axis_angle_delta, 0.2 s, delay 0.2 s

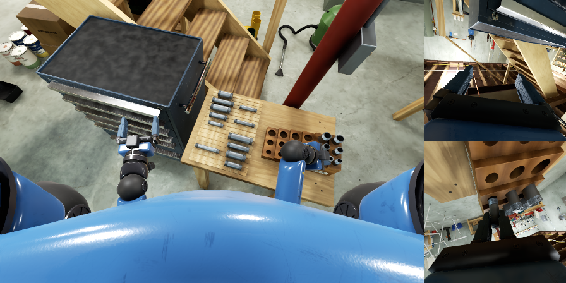R 309 -434 948, 10 -80 -59, 98 -4 21, 20. L 397 244 1078, 99 9 -5, -9 100 0, 94. Base. Head 0 66. Camera 90 0 1601, 41 0 -91, 0 -100 0

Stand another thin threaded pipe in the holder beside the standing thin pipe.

right position: -0.1 0.0 -0.9; rotation: 0.07 0.95 0.29 1.2; gripper: 1.0
left position: 0.0 0.0 0.0
base: 0.0 0.0 0.0
